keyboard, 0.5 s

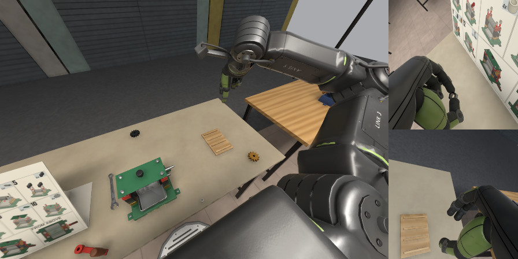R 111 267 424, -1 100 1, 12 -1 99, 38, tips 15 21 124, 23 74 125, 6 73 125, -10 40 66, -21 39 59. L -526 524 -50, 0 100 1, 94 0 35, 2, tips 18 -34 106, 18 -58 108, 7 -44 65, -10 -42 57, -22 -42 52. Base. Head -28 47. Camera 1423, 0 73 68, 100 0 0

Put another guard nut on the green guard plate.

R> w1 x1 L> d59 r61 w53 q15 x2
